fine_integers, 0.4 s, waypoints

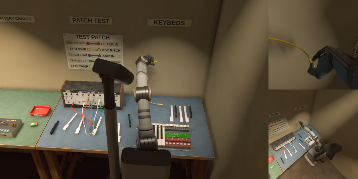R 714 -23 368, 42 -60 -68, 91 21 37, 0, tips 14 30 90, 16 48 93, 6 38 52. Base. Camera -848 -4 1244, 81 6 -58, 8 -100 0
71418,-2302,36823,15784,17132,-2223,39,1363,3011,9015,1564,4779,9279,561,3840,5230,0,0,0

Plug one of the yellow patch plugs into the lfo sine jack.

70147,-3424,40076,15715,17115,-2261,3,1644,4382,8228,1845,3314,8221,563,3837,5240,43,-53,-2
